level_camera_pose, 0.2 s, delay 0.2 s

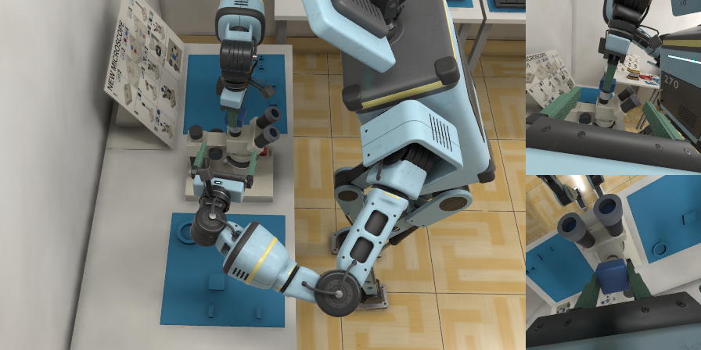R -60 1301 1032, -4 100 0, -23 -1 -97, 46. L -72 1277 898, 18 7 98, 98 1 -18, 110. Base. Camera 1585, 1 84 55, 100 -1 0
R485825508496600500477499403046 L482819474518507598598501482110 B500500500

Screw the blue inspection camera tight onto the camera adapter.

R485825508497600500425498434043
